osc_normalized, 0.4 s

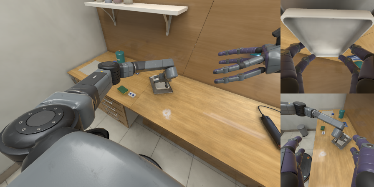R 615 -62 445, 2 85 -53, 100 -3 0, 151, tips 22 -87 176, 22 87 176, -22 87 176, -22 -87 176. L 835 260 61, 50 41 -77, -64 77 -1, 125, tips 22 72 174, 22 -72 174, -22 -49 176, -22 49 176. Camera 117 42 674, 56 36 -75, 54 -84 0

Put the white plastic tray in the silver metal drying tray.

[0.000, 0.000, 0.000, 0.000, 0.000, 0.000, -1.00, 0.000, 0.000, 0.000, 0.000, 0.000, 0.000, 0.000, 0.000, 0.000, 0.000, 0.000, 0.000, 0.002, -0.010, -0.122, 0.000, 0.000, 0.000, -0.45, 0.000, 0.006, 0.000, 0.000, -0.007, -0.007, 0.000, -0.008, -0.004, 0.000, 0.013, -0.002]
